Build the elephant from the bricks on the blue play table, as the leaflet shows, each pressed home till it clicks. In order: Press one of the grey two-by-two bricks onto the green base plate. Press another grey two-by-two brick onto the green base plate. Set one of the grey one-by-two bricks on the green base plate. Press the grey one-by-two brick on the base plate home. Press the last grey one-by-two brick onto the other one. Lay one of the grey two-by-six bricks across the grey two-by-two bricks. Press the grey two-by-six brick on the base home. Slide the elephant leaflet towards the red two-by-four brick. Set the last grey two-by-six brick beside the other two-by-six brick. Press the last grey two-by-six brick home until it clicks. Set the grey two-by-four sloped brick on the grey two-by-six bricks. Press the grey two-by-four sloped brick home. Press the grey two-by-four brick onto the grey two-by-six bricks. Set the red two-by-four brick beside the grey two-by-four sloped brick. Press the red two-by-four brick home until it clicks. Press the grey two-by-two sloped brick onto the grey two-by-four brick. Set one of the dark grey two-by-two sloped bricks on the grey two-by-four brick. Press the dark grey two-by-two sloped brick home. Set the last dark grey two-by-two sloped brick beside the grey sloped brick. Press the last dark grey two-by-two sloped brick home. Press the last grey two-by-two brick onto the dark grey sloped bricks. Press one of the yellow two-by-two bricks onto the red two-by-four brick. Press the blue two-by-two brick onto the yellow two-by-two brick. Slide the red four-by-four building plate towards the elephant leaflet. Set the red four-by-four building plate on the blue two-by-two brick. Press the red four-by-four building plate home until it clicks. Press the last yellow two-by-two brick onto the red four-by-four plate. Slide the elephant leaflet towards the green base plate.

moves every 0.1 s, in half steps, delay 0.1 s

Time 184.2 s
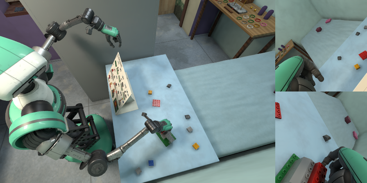C558 R541725314513598484583498556038t514511624i514584625m507545563r490543556l478542550e445686262 L463638426512599501401512503013t515473624i515433625m507457574r490460566l479461560e361628454

R498510501
R500506500
R500506500
hold
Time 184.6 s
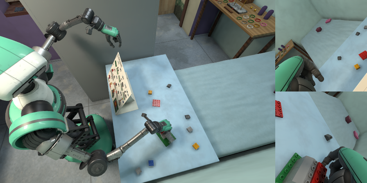C558 R541727314513598484583498556038t515511624i514584625m507545563r490543556l478542550e445687262 L463638426512599501401512503013t515473624i515433625m507457574r490460566l479461560e361628454

R498504501
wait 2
R500500500
R500496500
R498492501
R498490501
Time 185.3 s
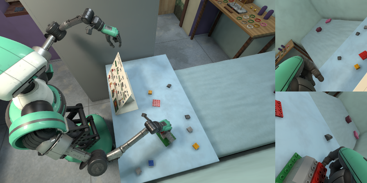C558 R541727314513598484583498556038t514511624i514584625m507545563r490543556l478542550e445687262 L463638426512599501401512503013t515473624i515433625m507457574r490460566l479461560e361628454

R500492500
hold
hold
hold
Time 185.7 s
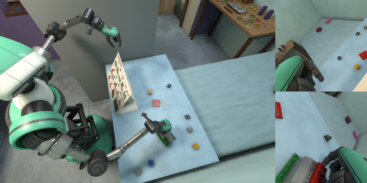C558 R541726315513598484583498556038t515511624i514584625m507545563r490543556l478542550e445687262 L463638426512599501401512503013t515473624i515433625m507457574r490460566l479461560e361628454

Rt501524496
hold
R500500500
R500502500499498502500
R500504500
R500504500
R498506501
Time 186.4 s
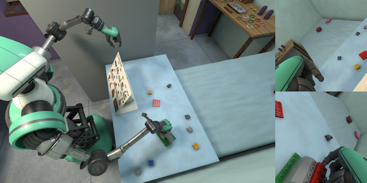C558 R541727315512598484582499557038t515511624i514584625m507545563r490543556l478542550e445686262 L463638426512599501401512503013t515473624i515433625m507457574r490460566l479461560e361628454

R498506501
R498506501
R500504500
hold
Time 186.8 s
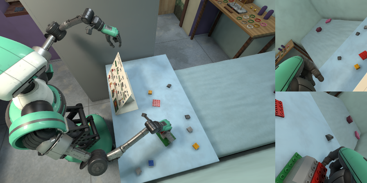C558 R541728315512598484582499557038t515511624i514584625m507545563r490543556l478542550e445687262 L463638426512599501401512503013t515473624i515433625m507457574r490460566l479461560e361628454

hold
R500502500t500512499i502487499
R500500500t500501500i500500501
Rt500499500i500501500
R498496501t500499500i500502500
R500476500t500498500i500502500
R505456503502500501500t500498500i500502500
R527460515513500509500t500493500i500505500m500499504r500498504l500498503
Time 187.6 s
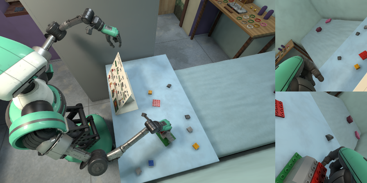C558 R541726315512598484582500557042t515509624i514587626m507545563r490543556l478542550e445686262 L463638426512599501401512503013t515473624i515433625m507457574r490460566l479461560e361628454

R547482526522500518500t500494500i500503500m500500506l500499503
R550498529522500518500t500496500m500500506r500498507l501498506
R536506523519500513500i501500500m500500506r500500504l501499503
R516514512m500499505r500500504l501498503
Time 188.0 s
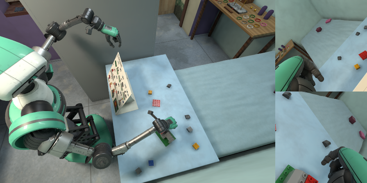C558 R547721318504600494582500557050t515503624i514591626m507544567r490541559l478541553e452682271 L463637426512599501401512503013t515473624i515433625m507457574r490460566l479461560e361628454

R505520503m500499504l501499503
R500530500r500500502
R499536498r500500502l500500502
R498538499
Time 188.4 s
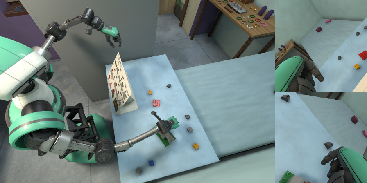C558 R550725321500600500582500557050t515502624i515590626m507543574r490541564l479539558e453681275 L463637426512599501401512503013t515473624i515433625m507457574r490460566l479461560e361628454

R497540497r500499501l500500501
R497540497t501502501
R496534495t502503501
R496510495
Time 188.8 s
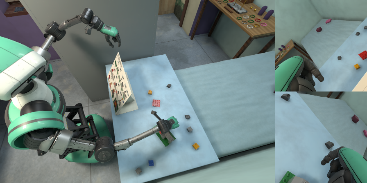C558 R550726321499600500582501557051t513501624i515590626m507543574r490541566l479539559e454680277 L462637427512599501401512503013t515473624i515433625m507457574r490460566l479461560e361628454

R498484494t503503501
R499468498
R494462495
R465478473t500499500
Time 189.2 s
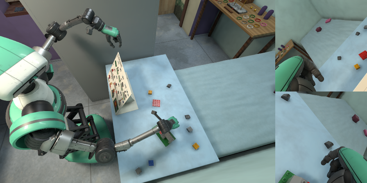C558 R550723321499600499582501557048t516504625i515590626m507543574r490540566l479539559e454680275 L463638426512599501401512504013t515473624i515433625m507457574r490460566l479461560e361628454

R439494456
R449502463
R478500483
R498500499
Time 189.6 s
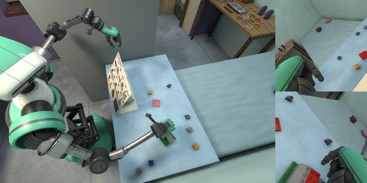C558 R541721315501600500582500557049t516504625i515590626m507543574r490540566l479539559e447684263 L463637426512599501401512504013t515473624i515433625m507457574r490460566l479461560e361628454

hold
hold
hold
Re505488488
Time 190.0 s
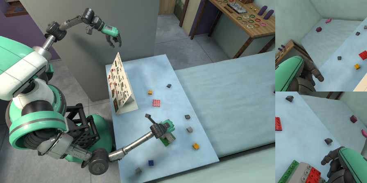C558 R541721315500600500582500557049t516503625i515590626m507543574r490540566l479539559e447684263 L463638427512599501401512503013t515473624i515433625m507457574r490460566l479461560e361628454

R500498500e509472474
Re514460464
Re515456466
Re514454469
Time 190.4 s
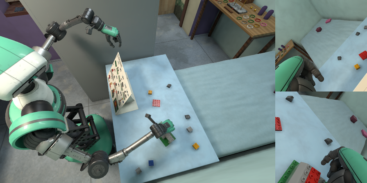C558 R541721315500600500582500557049t516503625i515590626m507543574r490540566l479539559e449680259 L463637426512599501401512503013t515473624i515433625m507457574r490460566l479461560e361628453

Re513452475
Re513454480
R500498500e511456482
Re512458486
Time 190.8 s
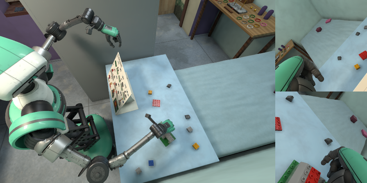C558 R541721315500600500582500557049t516503625i515590626m507543574r490540566l479539559e452670254 L463637426512599501401512504013t515473624i515433625m507457574r490460566l479461560e361628453

Re511460488
R500498500e510460493
Re509460495
Re510462497
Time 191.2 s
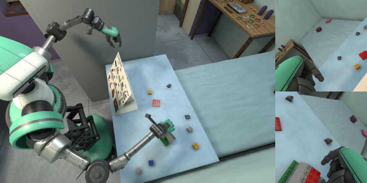C558 R541721315500600500582500557049t516503625i515590626m507543574r490540566l479539559e454662251 L463638426512599501401512503013t515473624i515433625m507457574r490460566l479461560e361628454

Re510464499
R500498500e508464500
Re509464502
Re507464504
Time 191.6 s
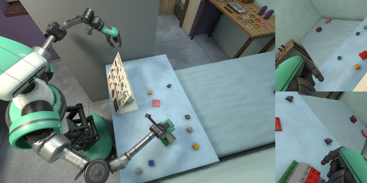C558 R541721315500600500582500557049t516503625i515590626m507543574r490540566l479539559e456654251 L463638426512599501401512503013t515473624i515433625m507457574r490460566l479461560e361628454

Re508466506
R500498500e506470507
hold
hold
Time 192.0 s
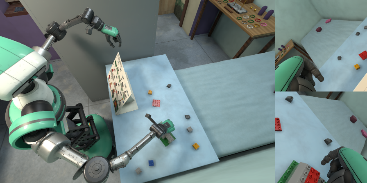C558 R541721315499600500582500557049t516503625i515590626m507543574r490540566l479539559e458647252 L463637426512599501401512503013t515473624i515433625m507457574r490460566l479461560e361628454

hold
hold
R491498492500488500500t499501500i500498500
R480494483502474501500t499502500i500496500
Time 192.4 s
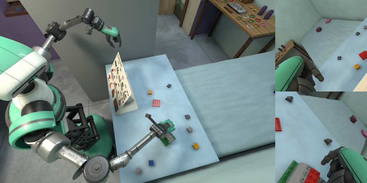C558 R541721315499600500582500557049t516503625i515590626m507543574r490540566l479539559e458647252 L463638426512599501401512504013t515473624i515433625m507457574r490460566l479461560e361628454

R469496474503456503500
R463496467504444505500i500496500
R458500463504434507500t500502500i500497500
R457498461504430507500
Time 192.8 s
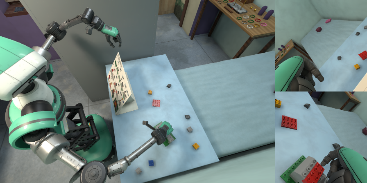C558 R535720310497600501564501577045t515505625i515586626m507543574r490540566l479539559e455649247 L463638426512599501401512503013t515473624i515433625m507457574r490460566l479461560e361628454

R457500461505428509500
R458502458503426510500t500502500
R460506456503426510500e515508531
R461506453501426510500t500502500
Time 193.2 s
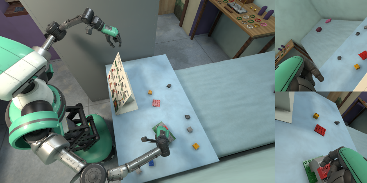C558 R526720302492600501519501598042t515507625i515584626m507543574r490540566l479539559e454652247 L463638426512599501401512503013t515473624i515433625m507457574r490460566l479461560e361628454

R465506452498428509500t500498500
R465510452497428509500t500506500i500492500r500500499l500501499
R467510451495428510500t500499500i500500499r499500500l500501500
R466510450494426508500t500503500i500496500
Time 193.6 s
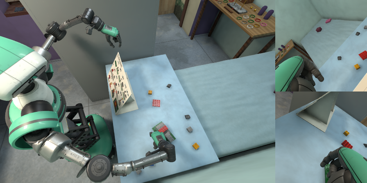C558 R520721293488599497475500597042t515507625i515584626m507543574r490540566l479539559e458654255 L463638426512599501401512503013t515473624i515433625m507457574r490460566l479461560e361628454

R468512449492426509500t500499500i500504500r500500501l500500501
R470512448492426507500t500500499
R470512448492428507500
R470512446489428505500e500490494
